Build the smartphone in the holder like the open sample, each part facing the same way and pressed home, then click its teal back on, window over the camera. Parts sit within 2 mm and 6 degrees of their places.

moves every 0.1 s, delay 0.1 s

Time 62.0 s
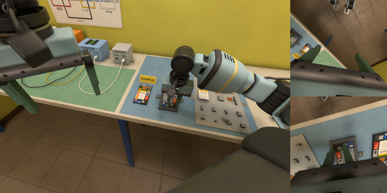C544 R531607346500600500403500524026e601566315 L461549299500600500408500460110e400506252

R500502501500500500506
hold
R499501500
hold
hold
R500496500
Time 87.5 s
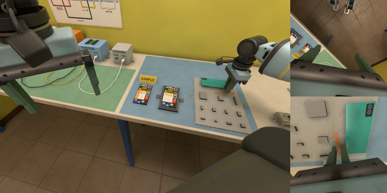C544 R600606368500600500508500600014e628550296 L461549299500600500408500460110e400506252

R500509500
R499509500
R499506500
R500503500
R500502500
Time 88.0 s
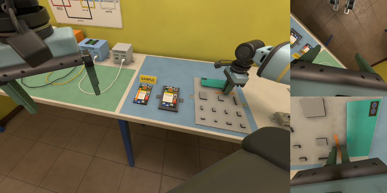C544 R600610368500600500509500600014e628551296 L461549299500600500408500460110e400506252

hold
hold
R500500500500500500492
hold
hold
hold
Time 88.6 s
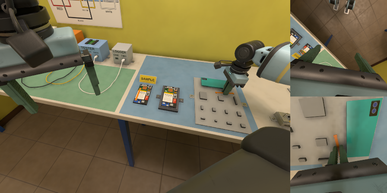C544 R600611368500600500509500600007e628551296 L461549299500600500408500460110e400506252

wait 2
R500495500
R499491500500499500500
R493487499500493500500
R484486498500487500500
R469486496500481500500e494499507
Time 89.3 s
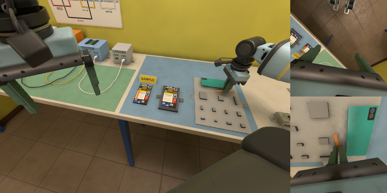C544 R597606368500600500502500600007e628550296 L461549299500600500408500460110e400506252

R455486494500477500500e489499513
R448487493500475500500e485504516
R445490493500473500500e481509518
R444495493500472500500e477508521
R443499493500472500500
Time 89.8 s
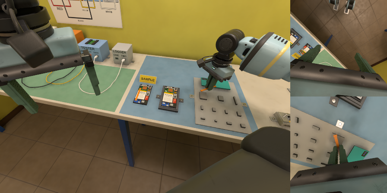C544 R572600364500600501457500590007e621552303 L461549299500600500408500460110e400506252

R443500492499472500500
R444500492499473500500
R445500493500474500500
R447501493500474501500
R452505494500475501500
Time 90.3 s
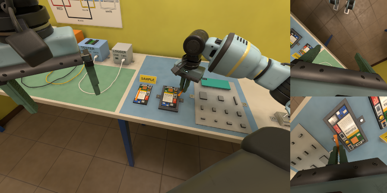C544 R541600361500600500418500557007e605556315 L461549299500600500408500460110e400505252

R458510495500476500500e471504512
R470513496500480500500
R482512497500486500500
R492510499500492500500
R498505500
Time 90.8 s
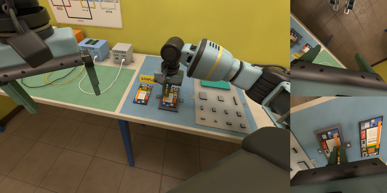C544 R524605358500600500403500524007e591560321 L461549299500600500408500460110e400506252

R501502500
R501501500
hold
R500500500
R500500500
R500501500500501500500
R500502500
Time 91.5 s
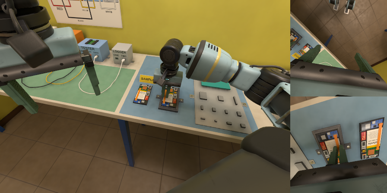C544 R524606359500600500403500524007e591560321 L461549299500600500408500460110e400506252

hold
R500501500500501500506
hold
hold
hold
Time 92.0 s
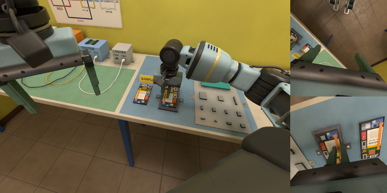C544 R524607359500600500403500525013e591561321 L461549299500600500408500460110e400506252

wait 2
R500498500
R500495500500498500500
R500496500500493500500
R500499500500485500540
R500500500500473500540
R499500501500462500540
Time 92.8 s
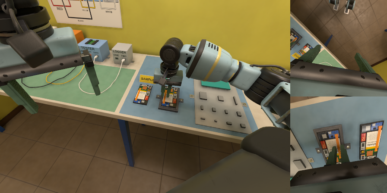C544 R524605359500600500401500514017e591560321 L461549299500600500408500460110e400506252

R499500500500456500540
R499500500500454500500e501495501
R500500500500454500500
R499499500500455500500
R499500500500456500500
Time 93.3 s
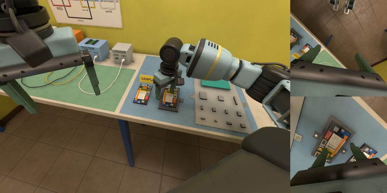C544 R524605359500600500421500439071e591558322 L461549299500600500408500460110e400506252

R499500500500459500500
R500500500500469500500
R500500500500480500500
R500500500500491500500
hold
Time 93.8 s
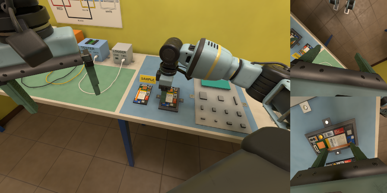C544 R524605359500600500473500404071e591558322 L461549299500600500408500460110e400506252

R500503500500500500500e501497500
R500506500
R500508500
R500511500
hold
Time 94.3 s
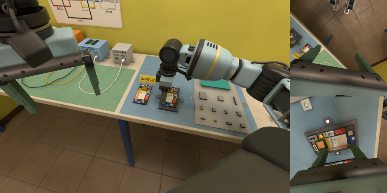C544 R524607359500600500475500403071e591557322 L461549299500600500408500460110e400506252

hold
hold
R500501500
R501491501500500500506
R506485503
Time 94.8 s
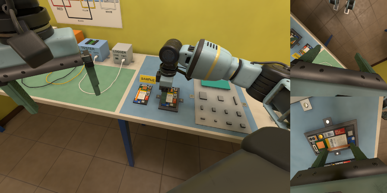C544 R524606359500600499475500403071e591557322 L461549299500600500408500460110e400506252

R515483505
R529490510
R541496516
R548500519
R550500519
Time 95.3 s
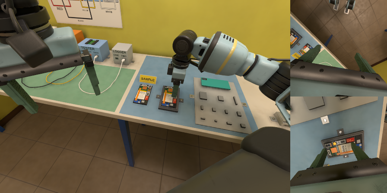C544 R538600364500600500475500403077e598554319 L461549299500600500408500460110e400506252

R551500519500499500500e524492488
R552500520
R552500520
R551500519
R550501519
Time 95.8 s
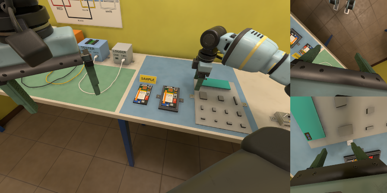C544 R566600374499600500476499403077e610551313 L461549299500600500408500460110e400506252

R548501518
R544505517
R539509515
R528512511
R517512507
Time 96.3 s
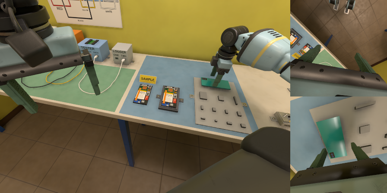C544 R590603383499600499476499403077e614551310 L461549299500600500408500460110e400506252

R507507503
R502502501
R500500500
hold
R500501500
R500504500
R500507500
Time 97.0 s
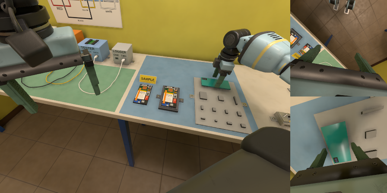C544 R593606384500600500476500403077e614552310 L461549299500600500408500460110e400506252

R500507500e500499500
R500504500
R501501500
hold
R500501500500500500487
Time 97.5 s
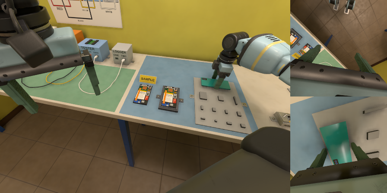C544 R593608384500600500476500403077e614552310 L461549299500600500408500460110e400506252

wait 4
R500500500
hold
hold
R500495500
R499491499500501500500
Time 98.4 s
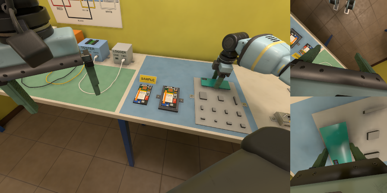C544 R593609384500600500476500403068e614552310 L461549299500600500408500460110e400506252

R493487497500506500500
R485486494500514500500
R470486488500523500500
R456487483500530500500
R448492480500535500500
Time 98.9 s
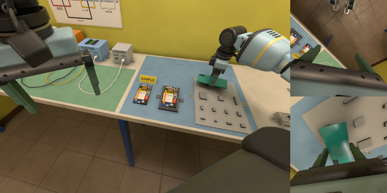C544 R584601381500600500452500412068e614551310 L461549299500600500408500460110e400506252

R445497478499537500500e490501507
R443500477499538501500
R443500477500538501500
R444501477500537500500
R446501478499537500500
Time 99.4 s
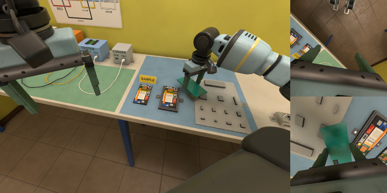C544 R553600369500600501407501463068e609553314 L461549299500600500408500460110e400506252

R452504481499536501500e477506512
R460508484500533501500
R472510489500526500500
R482511493500518500500
R492508497500509501500
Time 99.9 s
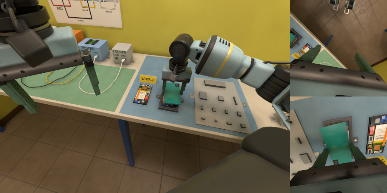C544 R532603360501600500402501519068e597557320 L461549299500600500408500460110e400506252

R498504499
hold
hold
R500500500
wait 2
R500502500
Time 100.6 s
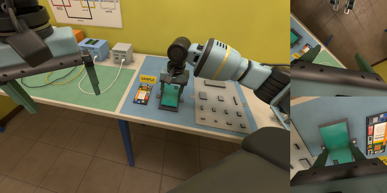C544 R531605360500600500403500524068e596558320 L461549299500600500408500460110e400506252

R500504500500500499500
R500504500
R500503500
hold
R500501500500500500510
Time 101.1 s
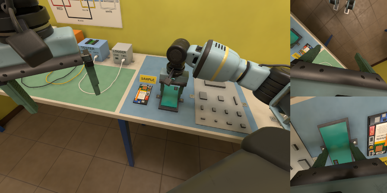C544 R531607360500600500403500524068e596559320 L461549299500600500408500460110e400506252

R500500500500500500506
hold
R500500500
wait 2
R500496500
R500493500
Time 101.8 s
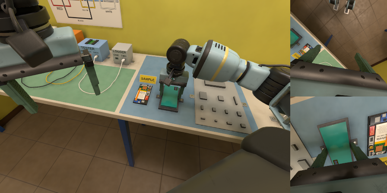C544 R531607360500600500403500524074e596559320 L461549299500600500408500460110e400506252

R500494500
hold
hold
R500500500500500500472
hold
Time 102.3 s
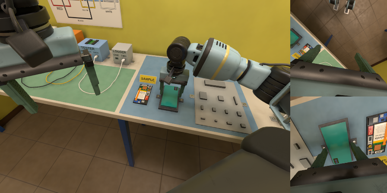C544 R531605360500600500403500524074e596558320 L461549299500600500408500460110e400506252

hold
hold
R500501500
R500504500
R500508500
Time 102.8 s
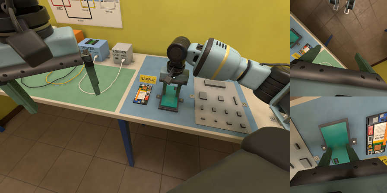C544 R531605360500600500403500524046e596558320 L461549299500600500408500460110e400506252

R500513500
R500518500
R500519500
R500519500
hold
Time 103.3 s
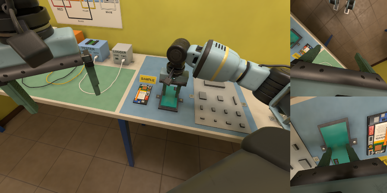C544 R531606361500600501403500524046e596559321 L461549299500600500408500460110e400506253

hold
R500505500
R500492500499500500540
R501477498500500500540e502488501
R502463495501500501540
R503457491500500501540
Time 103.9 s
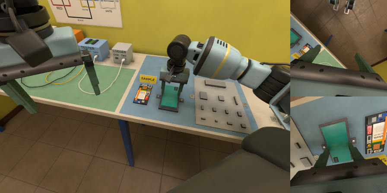C545 R531602359501600500403501524069e596557320 L461549299500600500409500460110e400505251

R505457489499500500527
R506462488e506479500
R506471488e507479499
R504481491e507484498
R502490494500500500500e503491499
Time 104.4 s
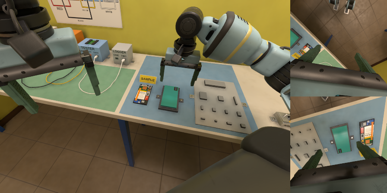C544 R533581354500600500403500524110e599547320 L461549299500600500408500460110e400506252

Re503495499
hold
hold
R500499500
hold
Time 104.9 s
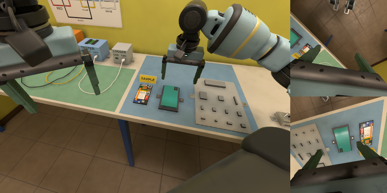C544 R534578352500600500403500524110e600544319 L461549299500600500408500460110e400505252

hold
hold
hold
hold
hold
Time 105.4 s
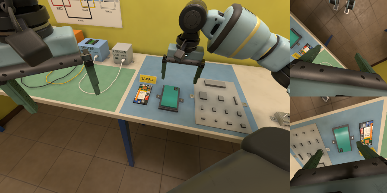C544 R534578353500600500403500524110e600544319 L461549299500600500408500460110e400505252

hold
hold
hold
hold
hold
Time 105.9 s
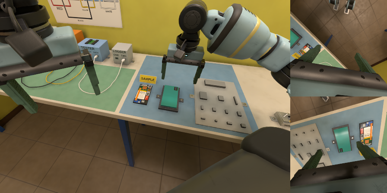C544 R534578353500600500403500524110e600544319 L461549299500600500408500460110e400505252

done
